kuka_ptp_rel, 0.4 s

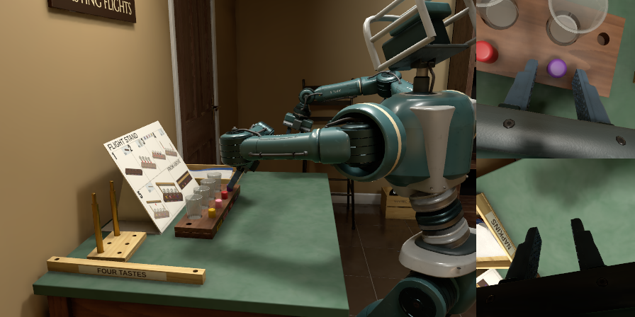R joints 111 27 -119 69 -65 62 -90, 623 -160 138, 24 18 -95, -78 -54 -30, 35. L joints 83 30 -89 90 53 -92 100, 580 182 66, 41 32 -85, 64 -77 2, 40. Torso joints 365. Base. Camera -460 1009 488, 75 -62 -25, -64 -77 -3

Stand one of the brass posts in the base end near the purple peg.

R: PTP_REL {A1 -0.03, A2 -0.06, A3 0.01, A4 -0.09, A5 0.02, A6 0.03, A7 -0.03}
L: PTP_REL {A1 1.56, A2 -0.18, A3 1.60, A4 2.64, A5 1.52, A6 -3.57, A7 0.95}
